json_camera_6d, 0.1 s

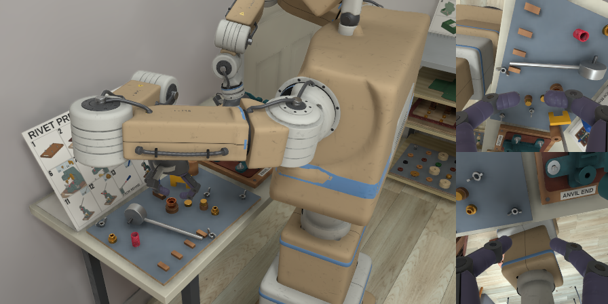R 47 -19 1252, 21 87 45, 75 -43 49, 45, tips 0 -32 146, 0 29 146. L -125 105 1072, 5 72 69, -96 -16 24, 25, tips 0 21 130, 0 -21 131. Base. Camera 853, 0 -83 -56
{"right": {"position": [0.047, -0.019, 1.252], "rotation": [-0.624, -0.235, 0.745, 0.753, -0.434, 0.494], "gripper": 0.045, "thumb": [0.000, -0.032, 0.146], "index": [0.000, 0.029, 0.146]}, "left": {"position": [-0.125, 0.105, 1.072], "rotation": [-0.285, 0.672, -0.684, -0.957, -0.163, 0.239], "gripper": 0.025, "thumb": [0.000, 0.021, 0.130], "index": [0.000, -0.021, 0.131]}, "base": [0.000, 0.000, 0.000]}

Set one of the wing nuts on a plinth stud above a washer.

{"right": {"position": [0.042, 0.036, 1.263], "rotation": [-0.725, -0.168, 0.667, 0.659, -0.447, 0.604], "gripper": 0.046, "thumb": [0.000, -0.032, 0.146], "index": [0.000, 0.031, 0.146]}, "left": {"position": [-0.126, 0.105, 1.072], "rotation": [-0.285, 0.672, -0.684, -0.957, -0.162, 0.239], "gripper": 0.025, "thumb": [0.000, 0.021, 0.130], "index": [0.000, -0.020, 0.130]}, "base": [0.000, 0.000, 0.000]}
